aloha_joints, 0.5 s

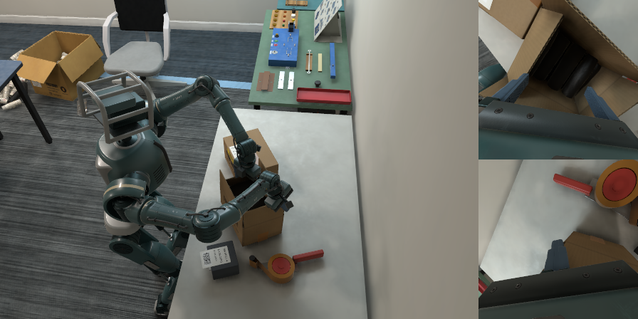R joints 99 28 -105 78 88 -66 -83, 613 -137 213, 33 7 -94, -67 -68 -29, 0. L joints 120 3 -126 83 -52 66 105, 467 -8 229, -1 1 -100, 68 -73 -1, 110. Torso joints 393. Base. Camera 445 -1048 1496, 0 68 -73, 100 -3 -4
[2.091, 0.050, -2.192, 1.449, -0.909, 1.146, 1.825, 1.00, 1.734, 0.490, -1.832, 1.355, 1.533, -1.147, -1.441, 0.00, 0.393, 0.000, 0.000, 0.000]

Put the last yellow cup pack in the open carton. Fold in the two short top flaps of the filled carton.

[2.061, 0.106, -2.213, 1.388, -0.927, 1.171, 1.724, 1.00, 1.732, 0.489, -1.831, 1.354, 1.534, -1.147, -1.443, 0.01, 0.393, 0.000, 0.000, 0.000]
